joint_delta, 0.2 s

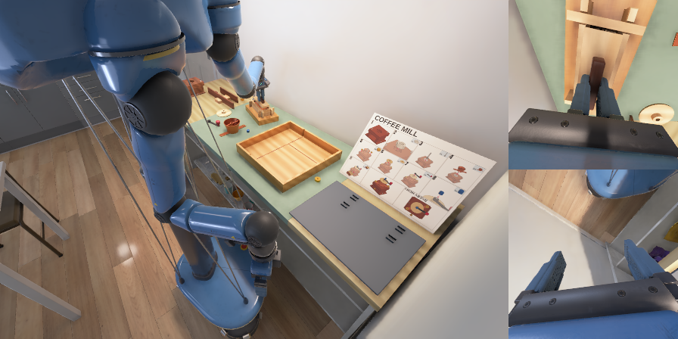R joints 20 -23 136 0 -114 -20, 269 -282 101, 0 0 -100, 0 100 0, 94. L joints 87 40 60 3 -95 33, 119 813 119, 5 8 -100, -86 -50 -8, 16. Torso joints 736. Base. Camera 313 -565 753, -14 73 -67, 99 15 -4

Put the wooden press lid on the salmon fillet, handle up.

R500500500500500500500 L500497495500508499484 B500500500
